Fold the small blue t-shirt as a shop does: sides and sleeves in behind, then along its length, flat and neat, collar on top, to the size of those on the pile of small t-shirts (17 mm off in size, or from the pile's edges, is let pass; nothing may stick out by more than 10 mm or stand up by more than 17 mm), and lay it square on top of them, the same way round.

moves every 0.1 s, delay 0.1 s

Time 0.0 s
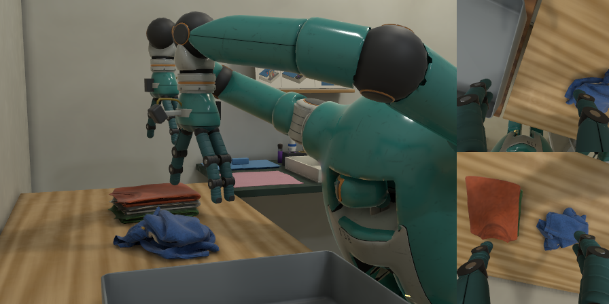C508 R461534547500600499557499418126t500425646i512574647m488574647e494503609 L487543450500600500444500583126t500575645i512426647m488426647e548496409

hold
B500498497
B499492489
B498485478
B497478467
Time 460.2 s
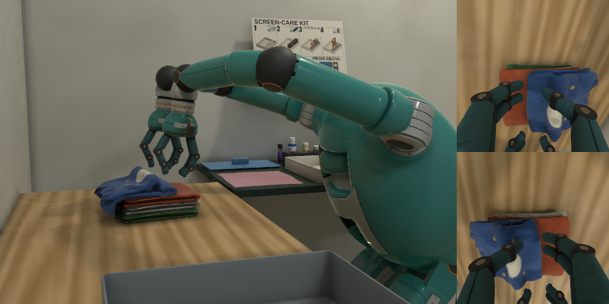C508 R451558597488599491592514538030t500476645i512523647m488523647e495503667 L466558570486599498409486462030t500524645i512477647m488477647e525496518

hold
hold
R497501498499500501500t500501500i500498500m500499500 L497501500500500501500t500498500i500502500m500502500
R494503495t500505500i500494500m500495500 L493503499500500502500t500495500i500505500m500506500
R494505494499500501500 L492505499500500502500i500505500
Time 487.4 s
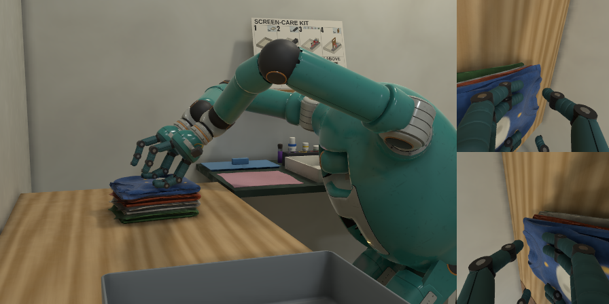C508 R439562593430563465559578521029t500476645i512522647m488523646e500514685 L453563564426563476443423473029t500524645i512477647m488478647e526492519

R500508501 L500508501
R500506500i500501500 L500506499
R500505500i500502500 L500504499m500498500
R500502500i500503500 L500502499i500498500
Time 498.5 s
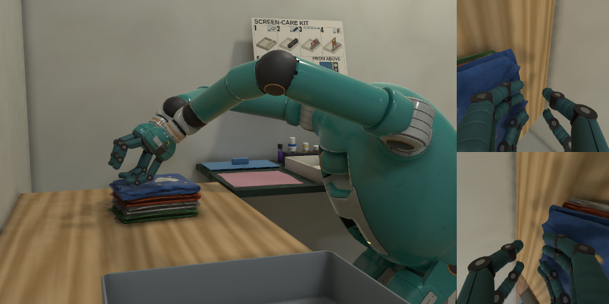C508 R428558581440563450553577534030t500476645i512523647m488523647e496514677 L435558565422563493438422486030t500524645i512477647m488477647e526495515

R514497506 L514497506
R515502506 L515502507
R514507506 L514507506
R511510505 L511510505
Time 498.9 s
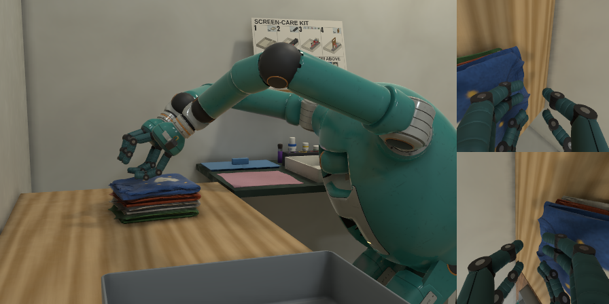C508 R434557583440563450553577534030t500476645i512523646m488523647e498514682 L442557568422563493439422486030t500524645i512477647m488477647e527494515

R507511503 L507511503
R503511501 L503512502
R501511500 L501511500e498503503
R500510500 L500510500
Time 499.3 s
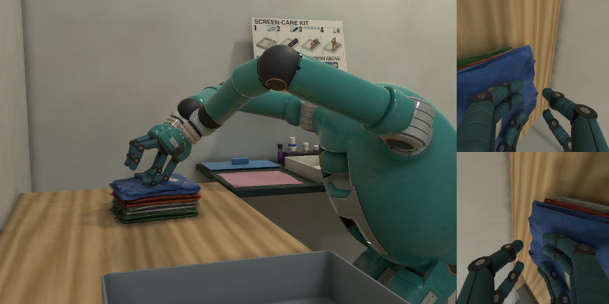C508 R436561585440563450553577534030t500476645i512523646m488523647e498516683 L444562569422563493438422486030t500524645i512477647m488477647e526496515

R500509500 L500509500
R500507500 L500508500
R500505500
L499504500
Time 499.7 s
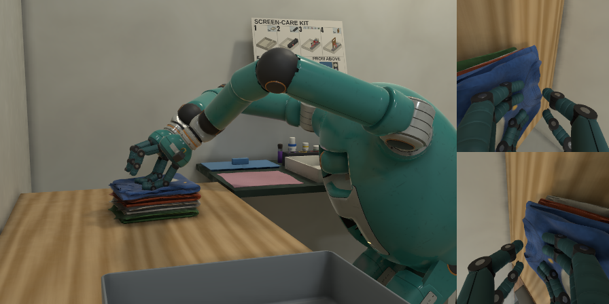C508 R436564585440563450553577534029t500476645i512522646m488522647e498517683 L444564569422563493439422486028t500524645i512479646m488478646e525497516

R499497500 L499498499
R499487500i500502501m500502500 L499488499i500497501m500498501
R501481500 L501482500i500496501m500497501
R506482502e504488503 L505482502i500498500m500499500
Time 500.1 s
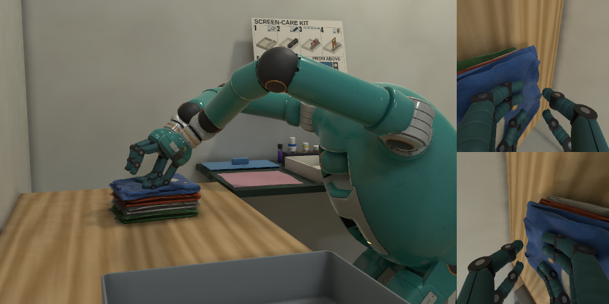C508 R436561585441563450553577534030t500476645i512523647m488523647e499515683 L444561569423563493438423486030t500524645i512477647m488477647e526495515

R510487504 L510486505i500500499
R512491506 L513491506i500501500
R513497506 L514497506
R514502506 L514502506e502496502
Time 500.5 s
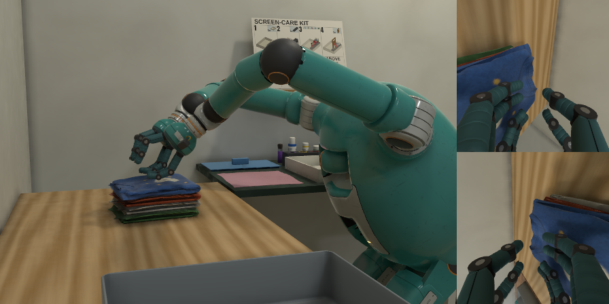C508 R441556587440563450553577534030t500476645i512523647m488523647e501512686 L449556571423563493438422486030t500524645i512477647m488477647e528491515

R514507505 L512507505e501498502
R511509505 L510510504e499501503
R507510503 L507510503e498503502
R503512501 L503512502e497505502
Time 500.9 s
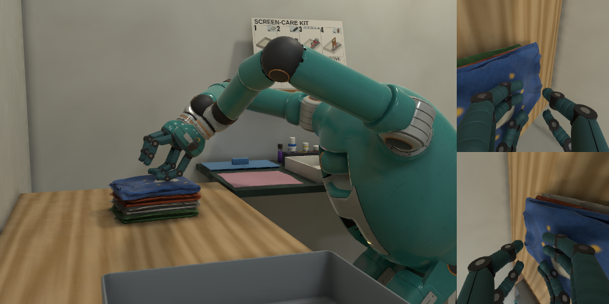C508 R446559589440563450553577534030t500476645i512523647m488523647e502513689 L454559573422563493439422486030t500524645i512477647m488477647e527491516

R501512500 L501512501
R500510500 L500511500
R500509500 L500509500
R500507500 L500507500
